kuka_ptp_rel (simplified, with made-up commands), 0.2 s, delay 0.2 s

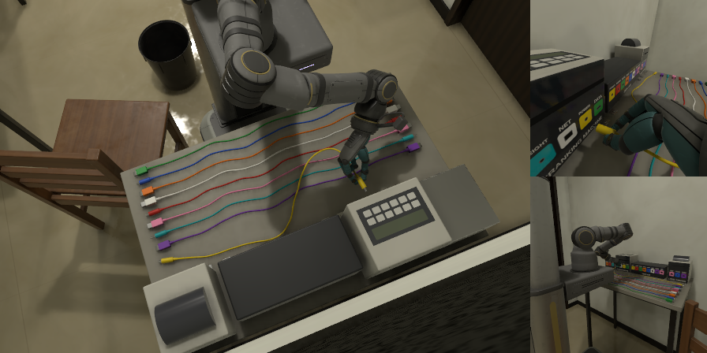R joints 24 78 66 115 54 -102 12, 492 110 66, 65 6 -76, 10 -100 0, 1, tips 15 30 105, 14 49 106, 5 38 53. Torso joints 575. Base. Camera 732 -175 974, -34 9 -94, 37 93 -5

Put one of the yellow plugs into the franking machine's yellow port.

PTP_REL {A1 -0.52, A2 0.35, A3 -0.16, A4 -1.31, A5 0.36, A6 -0.19, A7 0.13}
GRIP(0.1)
